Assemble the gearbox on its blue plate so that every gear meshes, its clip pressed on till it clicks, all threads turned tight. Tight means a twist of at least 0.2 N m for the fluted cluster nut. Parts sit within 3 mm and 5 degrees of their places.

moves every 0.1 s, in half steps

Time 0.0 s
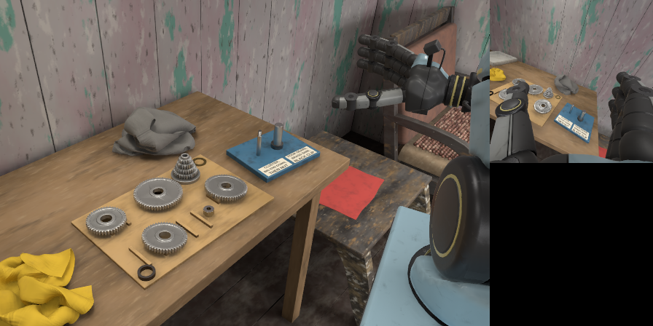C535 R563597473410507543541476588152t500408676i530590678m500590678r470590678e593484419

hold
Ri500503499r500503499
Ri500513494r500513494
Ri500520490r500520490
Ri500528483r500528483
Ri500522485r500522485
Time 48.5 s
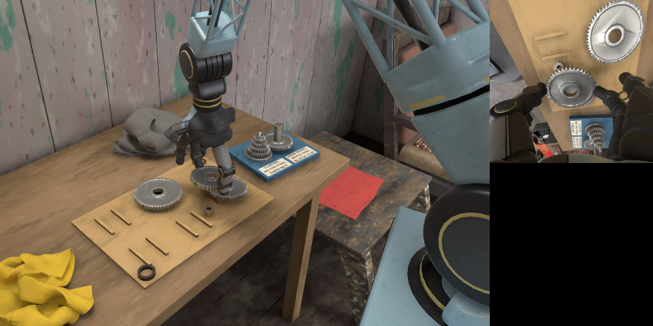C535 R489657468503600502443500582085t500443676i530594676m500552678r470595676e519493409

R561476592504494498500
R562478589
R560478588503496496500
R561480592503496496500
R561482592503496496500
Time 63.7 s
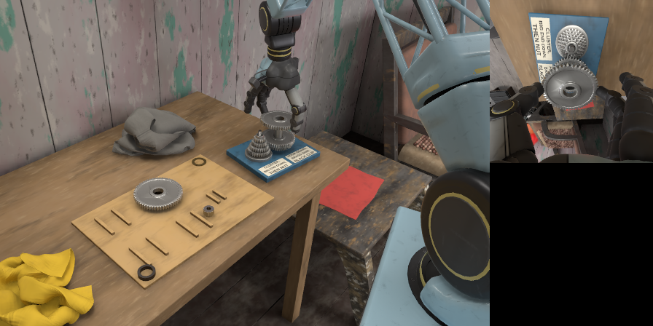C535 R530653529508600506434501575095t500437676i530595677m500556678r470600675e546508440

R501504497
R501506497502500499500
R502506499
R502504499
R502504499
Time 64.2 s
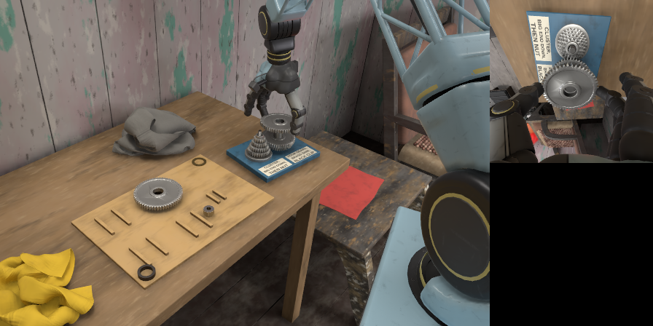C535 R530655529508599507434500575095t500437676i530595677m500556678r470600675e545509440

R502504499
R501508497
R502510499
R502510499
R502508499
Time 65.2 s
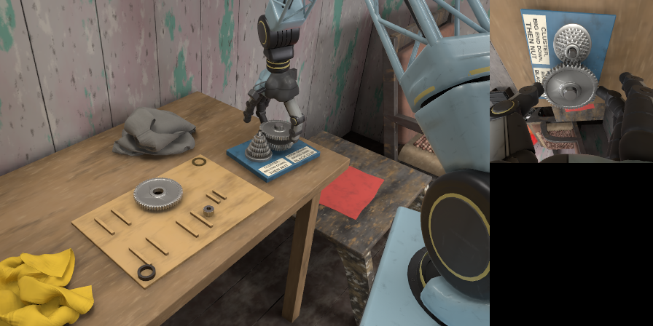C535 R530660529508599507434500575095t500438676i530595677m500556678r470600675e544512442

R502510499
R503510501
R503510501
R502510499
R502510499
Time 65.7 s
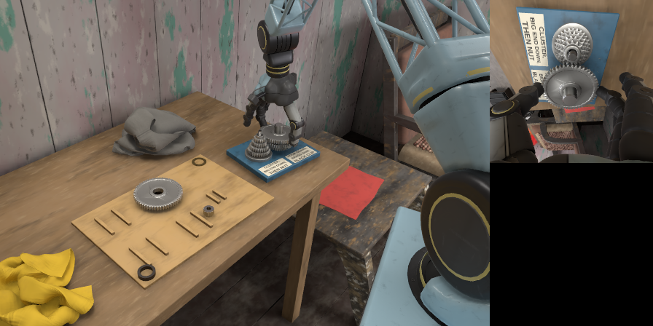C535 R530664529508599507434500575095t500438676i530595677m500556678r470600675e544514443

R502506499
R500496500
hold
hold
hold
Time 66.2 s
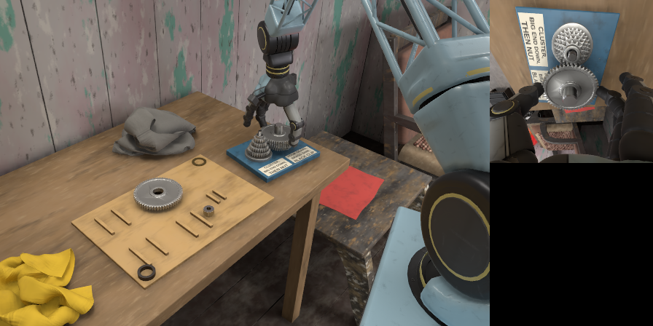C535 R530664529508599507434500575095t500438676i530595677m500556678r470600675e544514443

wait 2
R502500499t500536496m500450489
Rt500529500i500499500m500462496r500498500
Rt500504506i500498501m500487505r500495502
Rt500479502i500497501m500513504r500493502
Rt500475500i500497501m500533499r500493503
Rt500474496m500531497
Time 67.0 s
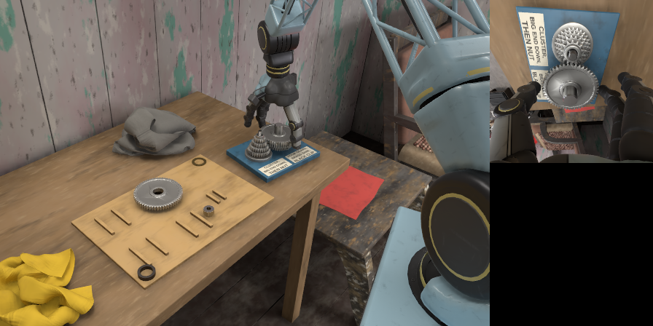C535 R530664529508599507434500575123t500423680i530592678m500569683r470593677e544514443

Rt500484496m500521496r500498501
hold
hold
R496492497t500501499i500497500m500499499r500498500
R492486493t500505500i500494500m500495499r500494500
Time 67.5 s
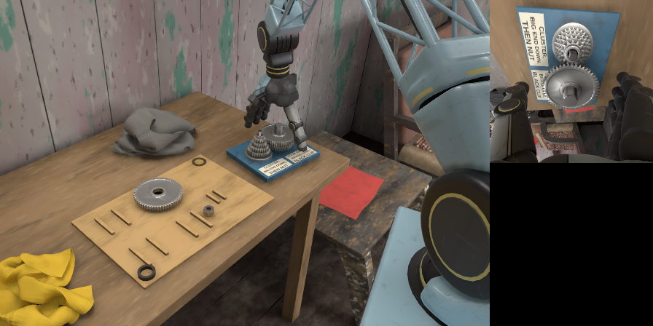C535 R530663529508599507434500575152t500408676i530590678m500589679r470590678e543514443

R482482485504498503500t500505500m500492499r500491500
R473484476510496506500t500505500i500495500m500496500r500496500
R462484468516492509500t500504500i500495500m500496500r500496500
R453484460521488514500t500503500
R442486448523486517500t500501500i500501500m500500499r500501500
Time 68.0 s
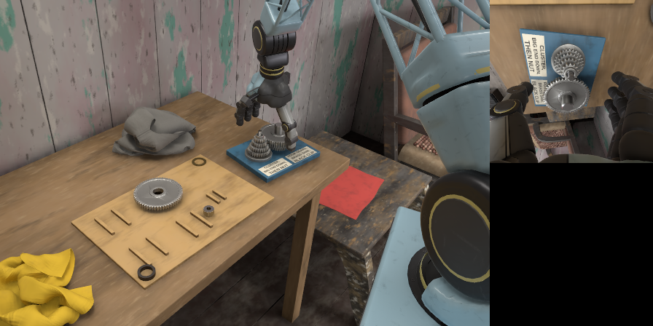C535 R522659522501598518430488571142t500416676i530581678m500581678r470581679e543505436

R432490439527486520500t500508502i500496501m500496501r500496501
R425492434527484520500t500500499i500499500m500499500r500500499
R421494431525484521500t500503501m500497501r500499500
R423496435526484522500t500512502i500494501m500493501r500495501
R423500435525484521500t500499500i500501500m500501500r500500499
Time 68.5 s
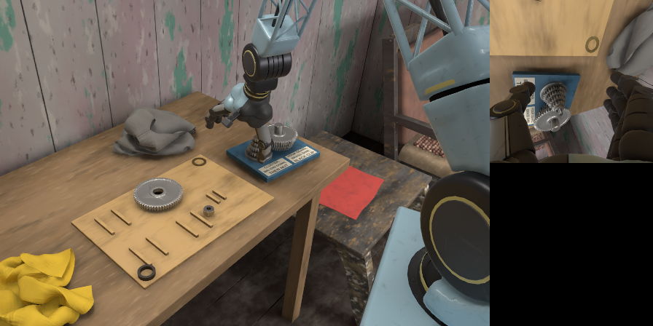C535 R502657506480589540426459554133t500421677i530578679m500577679r470579679e542495426

R421502434519484515500r500501499
R415504432512484509500t500494498r500503499
R416506434500484500500m500502499
R418506438488484491500
R419506439480486484500
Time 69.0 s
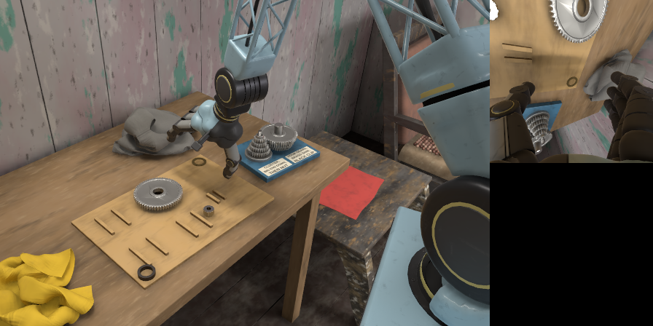C535 R480658488470586541421453540138t500419676i530580679m500580678r470580678e530494419

R421506443475486479500
R425510445474486478500
R429514450474486478500
R439516458474486478500
R451514468476486477500
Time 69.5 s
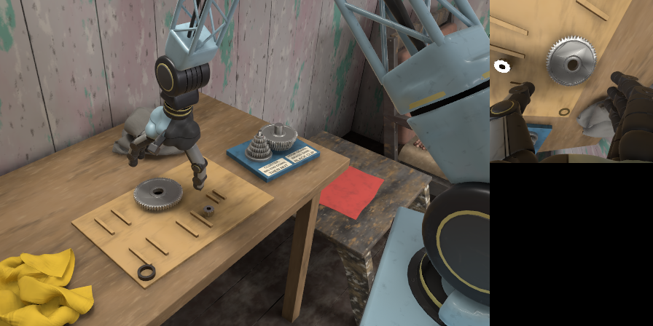C535 R461661474484597517410479537138t500418676i530580679m500580678r470580678e516498414

R468514479478490480500
R479512486482492485500
R491510496487494489500
R492508498491496491500
R494508497494498494500
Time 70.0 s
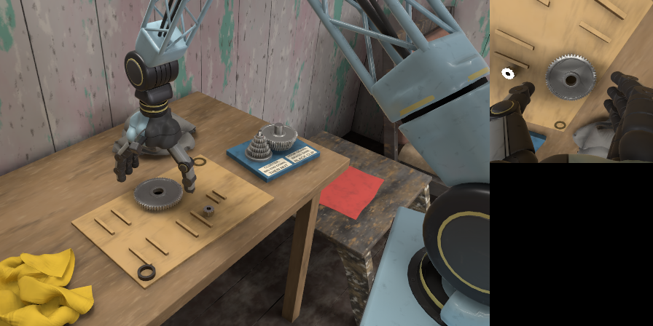C535 R456664470498600502405497532138t500418676i530580679m500580678r470580678e510506417

R496510497495498496500
hold
R500502500
hold
hold
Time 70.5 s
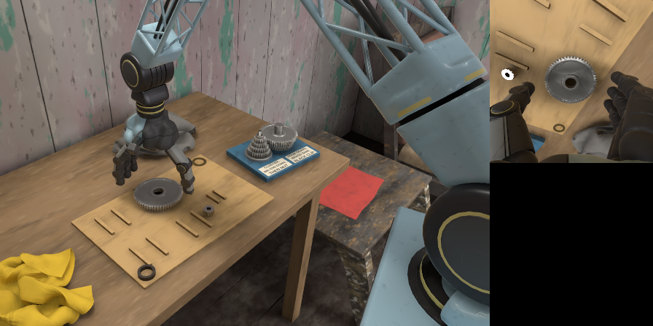C535 R455666470500600500405500531138t500418676i530580679m500580678r470580678e509508418

R502522499t500503500m500498500r500498500
R502540499501502502500t500506500i500496500m500494500r500495500
R501542497t500509500i500493500m500491500r500491500
R502530499t500510500i500490500m500490500r500490500
R502516499i500490499m500489500r500489500
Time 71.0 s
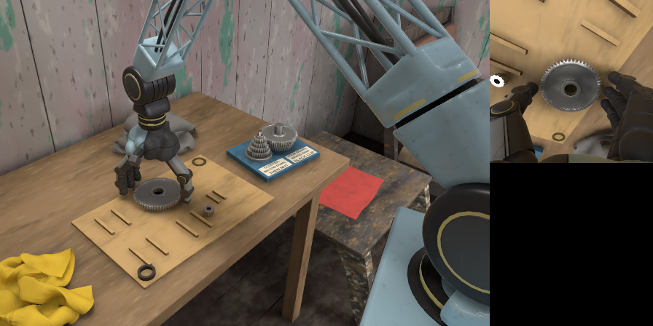C535 R456673469499600500405499532121t500427676i530573679m500571678r470572678e507512420

R500508500t500506499i500490499m500489500r500489500
Rt500505500i500490500m500489500r500489500
Rt500506500i500489500m500500501r500489500
Rt500494500i500489500m500501500r500495500
Ri500495500r500499500
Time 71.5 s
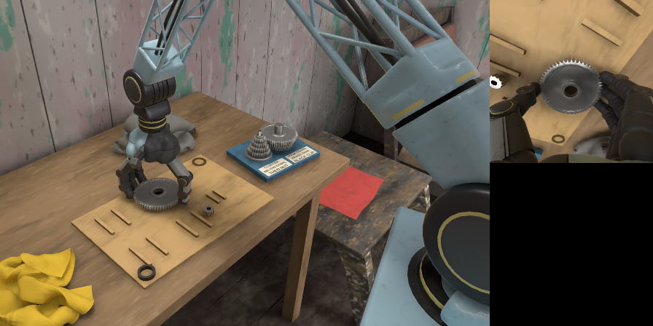C535 R456674469499600500405499532111t500431676i530557678m500566678r470558678e506513421

Rt500501500i500501500r500499500
Rt500519501i500493500m500492501r500492500
Rt500535499i500485500m500484501r500484500
Rt500543495i500479498m500478500r500478498
Rt500541496
Rt500543494i500476497m500475499r500475497
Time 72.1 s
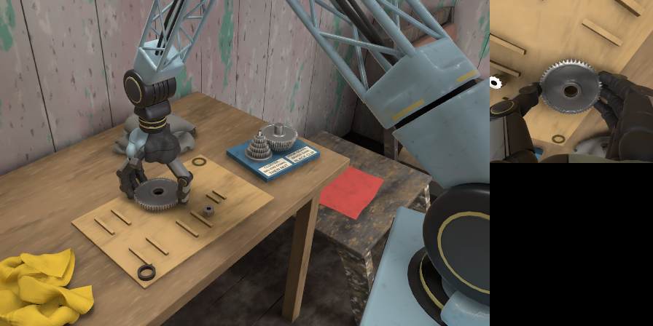C535 R456674469499600501405499532106t500434676i530556678m500563678r470556678e507513421

R500498500r500475498
R500492500i500476498
R503484501
R508472507
R516464512500502500500
R529452523500506500500
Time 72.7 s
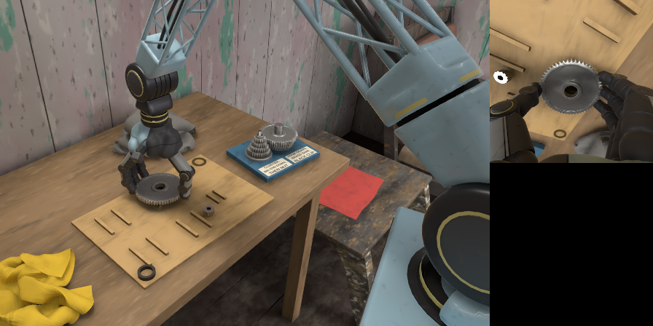C535 R457670471499600501405499533106t500434676i530555678m500563678r470556678e509510420

R542448534500510500500
R558448548500512500500
R572452556500514500500
R578458560500516500500
R579462562500516500500
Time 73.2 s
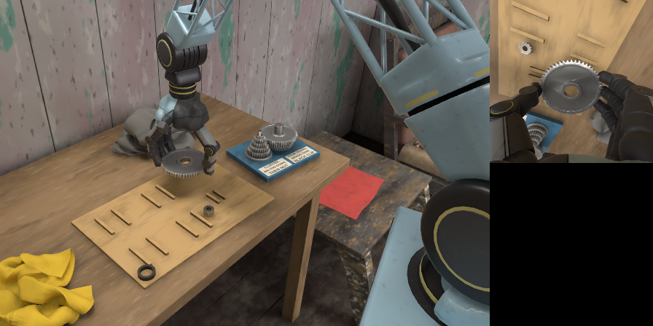C535 R473658483499600501410498543106t500434676i530555678m500563678r470556678e521502422

R580468563499514498500
R581470565499514498500
R581472565500514500500
R583476564500514500500
R583480564500514500500
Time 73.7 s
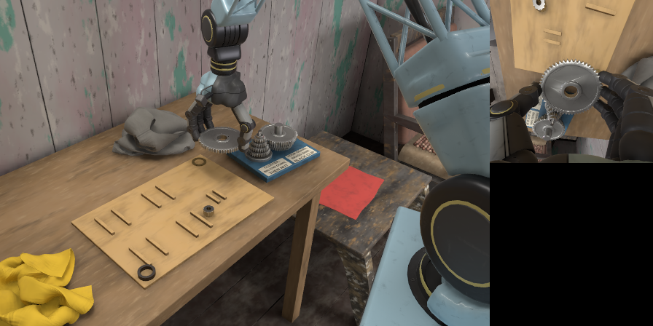C535 R495651500499600500416499555106t500434676i530555678m500563678r470556678e533500428

R583482564500516500500
R583484564502516499500
R584488566502514499500
R581492565500514500500
R577496563500514500500
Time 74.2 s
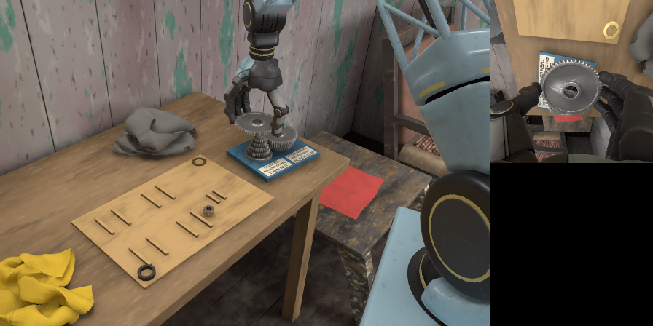C535 R517649518499600501425499566106t500434676i530555678m500563678r470556678e544503435

R567500552502514499500
R554504541502514499500
R539506529502512499500
R527510520500510500500
R513510511500506500500
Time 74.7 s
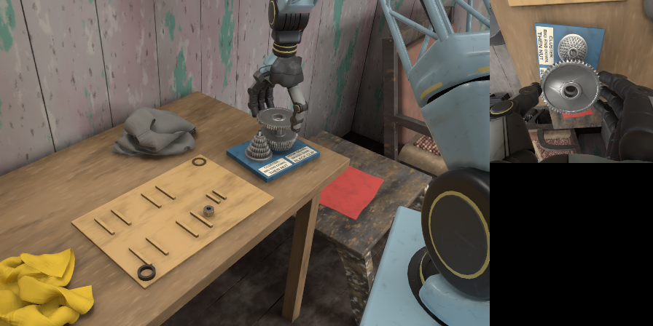C535 R530651528499600501433499574106t500434676i530555678m500563678r470556678e549508441

R506508503
R502502499502502499500
R500498500
hold
hold
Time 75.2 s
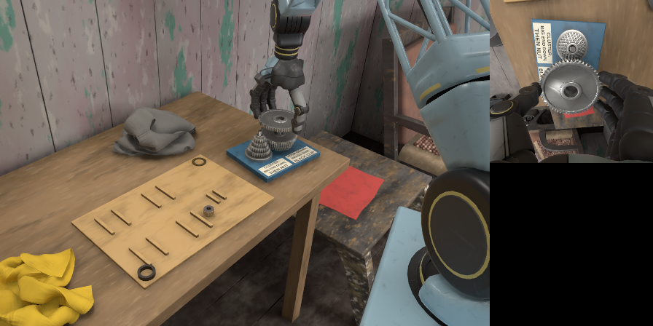C535 R531653529500600501434499575106t500434676i530555678m500563678r470556678e549509442

hold
R501500497
R502504499
R500506500
R500502500
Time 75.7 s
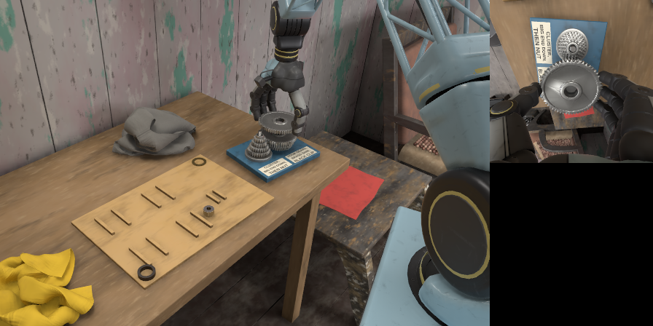C535 R531655529500600501434499575106t500434676i530555678m500563678r470556678e549510442

R499502498
R499502498
R500504500
R502506499
R502506499
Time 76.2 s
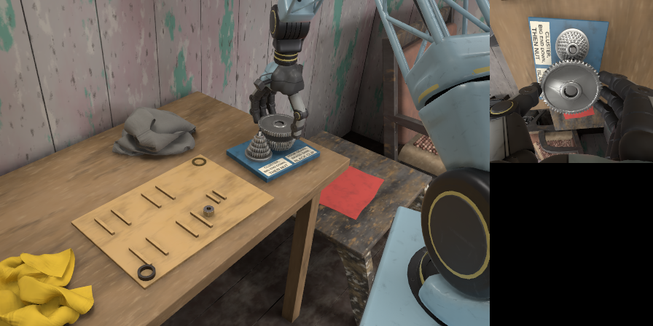C535 R531657529499600501434499575106t500434676i530556678m500563678r470556678e549511443

R500508500
R500508500
R500508500
R500508500
R500508500
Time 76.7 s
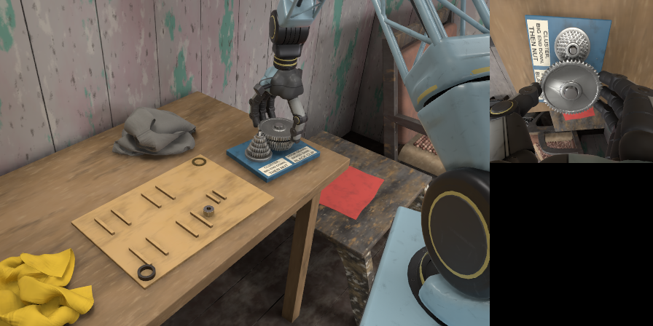C535 R531660529500600501434499575106t500434676i530555678m500563678r470556678e548513444

R500506500
R502506499
R502504499
hold
R500496500
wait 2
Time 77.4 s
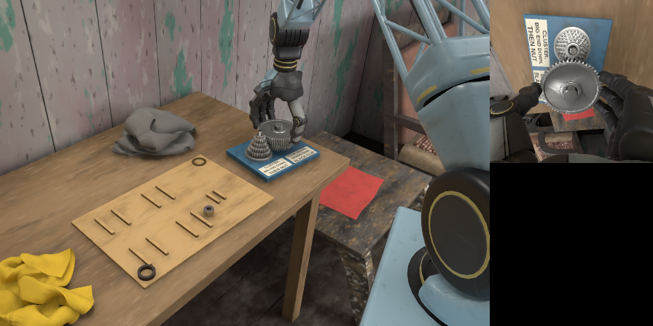C535 R531661529499600501434499575106t500434676i530555678m500563678r470556678e549514445

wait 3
R500500500t500537498i500484501m500479500r500483501
Rt500517503i500502502m500491503r500502502
Rt500495505i500533500m500504504r500532500
Rt500475501i500553489m500521501r500553489
Rt500474498i500557480m500524498r500557480
Ri500538479r500530485
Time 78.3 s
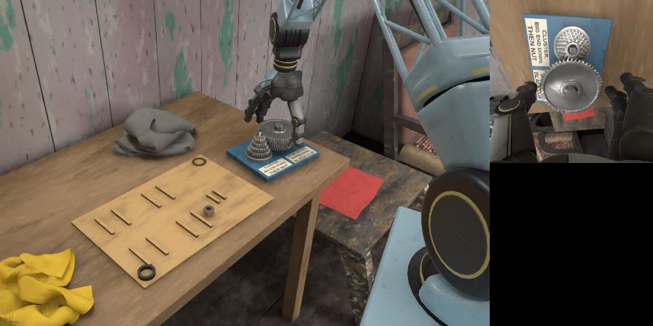C535 R531661529499600501434499575142t500417679i530605671m500581680r470606671e548514445

Rt500493498i500517488m500509498r500515489
Rt500497499i500508493r500505496
Rt500497499
R500494500t500502499m500496500r500509492
R500484500t500506500m500492500
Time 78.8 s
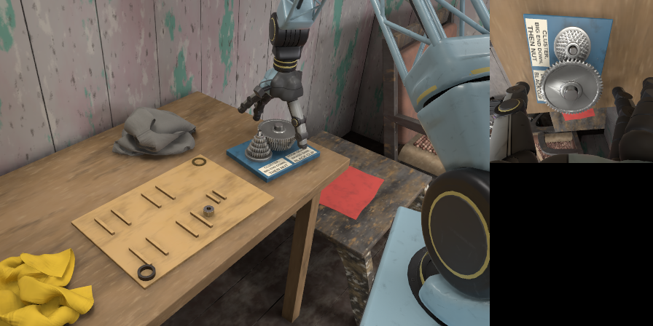C535 R531661529500600501434499575152t500409676i530624657m500589678r470620661e548514445

R499476498504498503500t500510500m500490500
R498470496507494505500t500510500m500490500r500504496
R496466493514490508500t500510499m500490499
R493462495522486511500t500508499m500490499
R488460491527484512500t500506500m500490500
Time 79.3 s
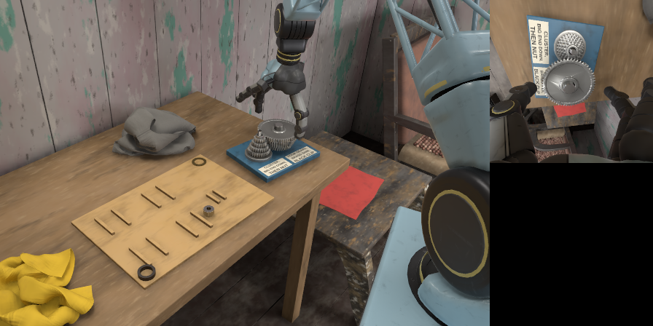C535 R530653528494599511429488570125t500424676i530624657m500572678r470620661e553505439

R480458488529480511500t500506500m500490500
R473458485529478511500t500507500m500489500
R465460482529476511500t500508500m500488500
R457464480531478511500t500508500m500488500
R452472478531478511500t500508500m500489500
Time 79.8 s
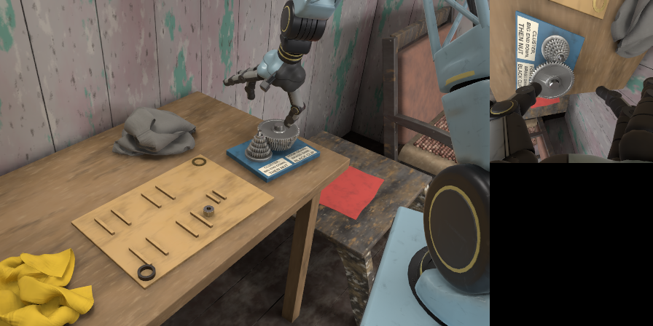C535 R522642525480591535420464548100t500433676i530624657m500556678r470620661e563492430

R446482477532478508500t500508500m500489497
R446492477532480508500t500509500m500489492
R441500475533480507500t500509500m500488488
R443506474533480507500t500510499m500489485
R438516474532478501500t500509500m500496493
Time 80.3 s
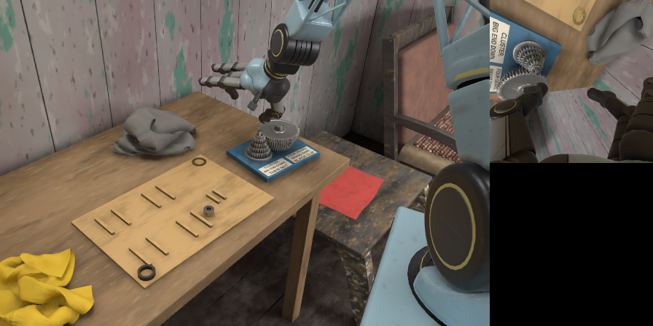C535 R507640519466576555416449519069t500444676i530624657m500537666r470620661e567491429

R430526472529476495500t500509496m500497494
R425536471520476487500t500510491
R429540475506476478500t500511486e413518500
R437542477495478471500t500510487e416516491
R447540483487480468500t500510496i500498502m500491497r500503497e414514485
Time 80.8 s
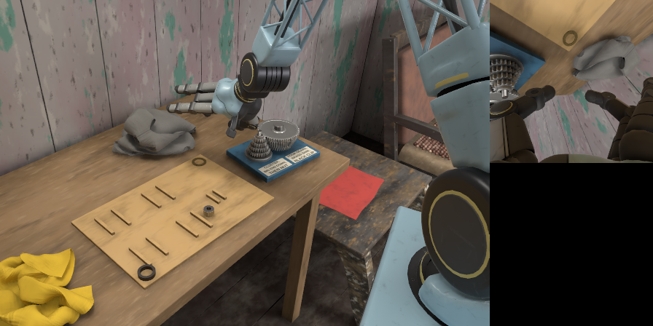C535 R489649513464574556408461493049t500461664i530624657m500534660r470620661e548496430

R458542486482482471500t500497502i500501500m500501500r500505495e413518482
R465544490480482472500t500498499m500502501r500505495e414524485
R470546491479480470500t500499495r500503497
R474544494480480472500t500502495
R480544497479480475500e451542511
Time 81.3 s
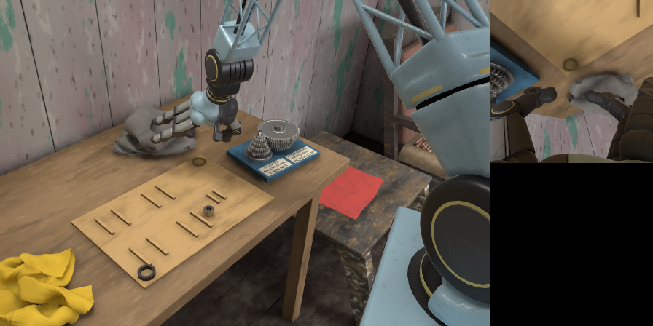C535 R479661509477590537403484480047t500463658i530624658m500534660r470618663e529503428

R486540499478478476500r500503497e464544517
R488534500476478477500
R495528503477478478500
R496522502476480481500r500506495
R496518502477484483500
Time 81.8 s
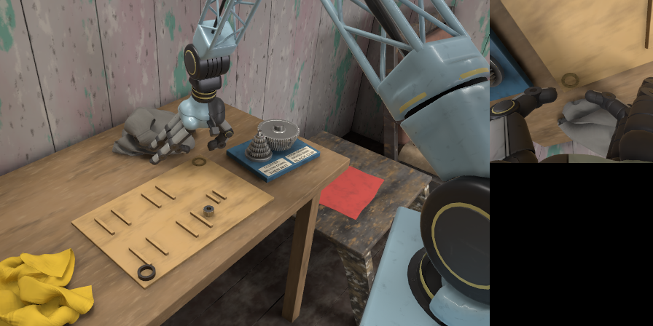C535 R477670509492599513407497463047t500464658i530624658m500534660r470616665e523515435

R496514502482488487500
R498510501485492490500r500505496
R501508502490494494500r500505496
R498510501494496497500r500505496
R498508501496498497500r500504496
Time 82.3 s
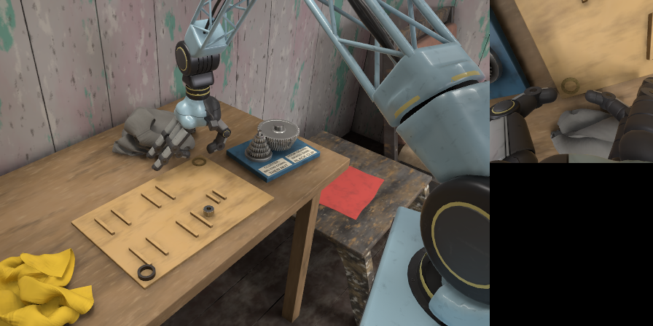C535 R477673509499600501410500456047t500464658i530624658m500534660r470622660e521523439

hold
R500500500
hold
hold
R500502500t500502500m500496500
R500508500t500501500m500496499
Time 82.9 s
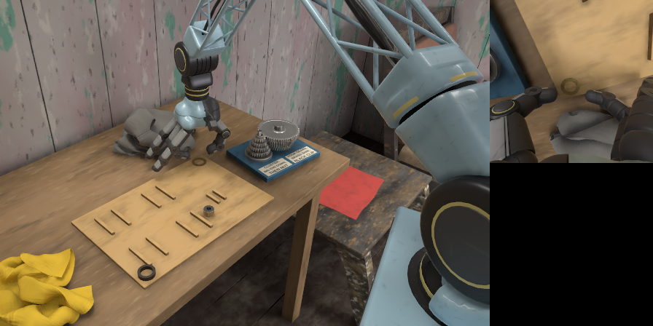C535 R477674509500600500410500456046t500464658i530624658m500533660r470625657e521524439

R500512500t500508497i500498502m500485494r500495504
R500512500t500501500i500501499m500499500r500501500
R502510499t500502500
R503510501
R501512502498500501500i500502498
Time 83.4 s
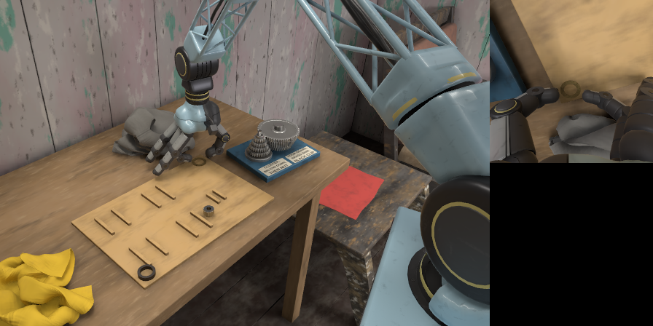C535 R477677509500600500410500456038t500468657i530623658m500529660r470625656e521526440

R500512500
R500510500
R500506500
R500504500i500503497
R500504500
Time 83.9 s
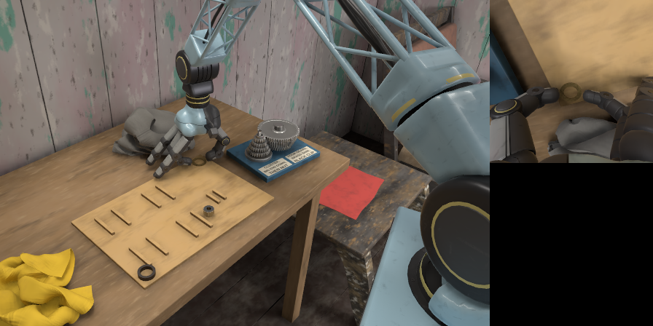C535 R477679509500600499410499456039t500468658i530623659m500530660r470625656e521528442

R500504500
hold
R500500500
hold
hold
Rm500500501
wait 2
Rt500503500i500502498m500498500
Rt500505500m500495500
hold
Rt500504500m500495500
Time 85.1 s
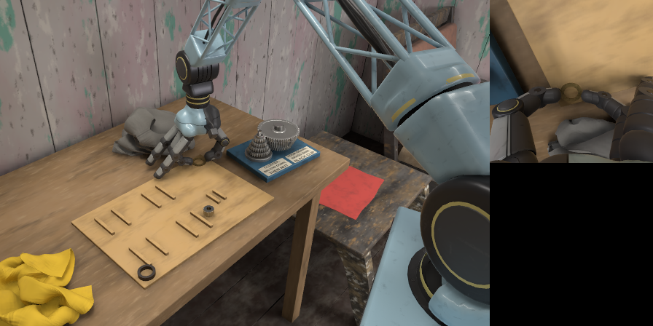C535 R477680509500600499410499456032t500471657i530621660m500526660r470625656e521528442

Rt500500501m500499500
Rt500499500i500502498m500497499r500498502
R502502499t500501499i500498501m500495498r500493506
Ri500495504r500493506
Rt500503499i500494505m500495498r500493506
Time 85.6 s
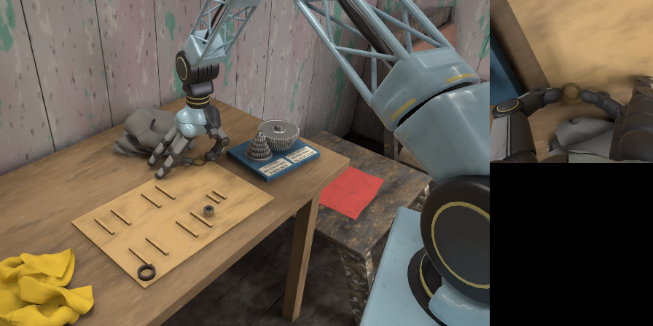C535 R477679509500600499410499456031t500471658i530618663m500525660r470620661e521528442

R501502502i500494504r500492506
Ri500495504r500492506
Ri500494504r500492506
Ri500492505r500492505
Ri500494504r500495503
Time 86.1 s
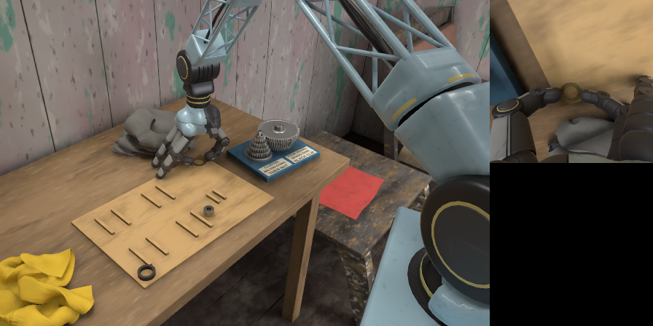C535 R477679509499600499410498456031t500471658i530616664m500525660r470609669e522528442

Ri500492506
Rr500496502
hold
R502500499i500495504r500496502
R502496499503500496500i500496503r500496502
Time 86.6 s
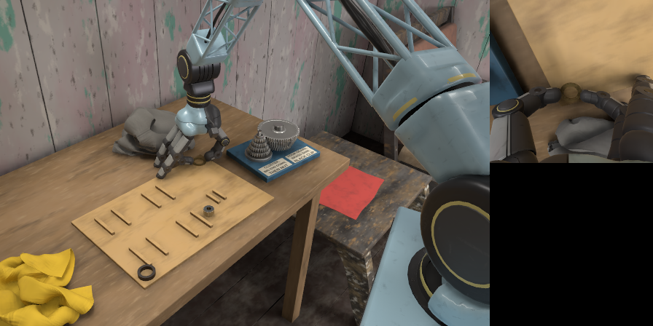C535 R477679509498600499410498456031t500471658i530615666m500525660r470604672e522528442

R503488501
R500478500
R500466500
R500452500
R507438505
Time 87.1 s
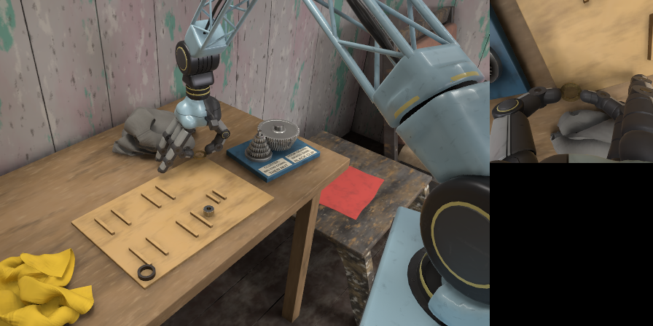C535 R477672509500600500410500456031t500471658i530611668m500525660r470601673e522523439

R525428509500504500500
R547432515500512500500
R563450523500524500500
R568470524497532499500
R566482525497536499500
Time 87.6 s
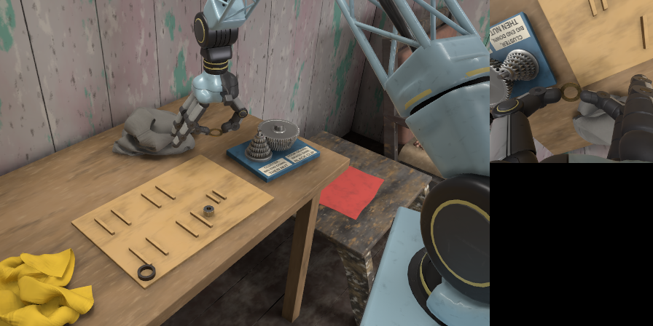C535 R489657514500600500405500470031t500471658i530611668m500525660r470601673e530512437

R563486523500538500500
R560486522500538500500
R563486523500538500500
R561488524500538500500
R563492523500538500500
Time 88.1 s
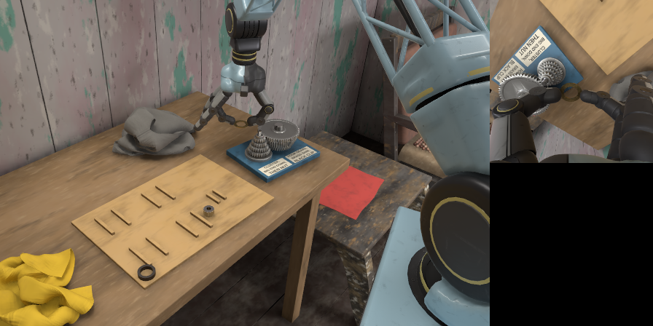C535 R506654520499600500400499505031t500471658i530611668m500525660r470601673e536510437

R562494521500536500500
R562494521499536498500
R556496519500538500500
R553500519500538500500
R548502517500538500500
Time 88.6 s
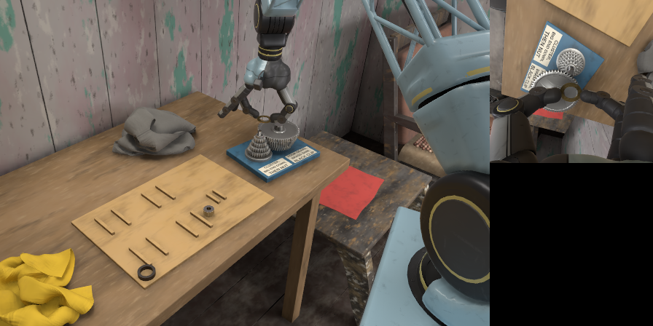C535 R521653526498600500408499539031t500471658i530611668m500525660r470601673e541509439

R537502514502536499500
R528504510502536499500
R524506507500534500500
R517506507500530500500
R512506505500526500500
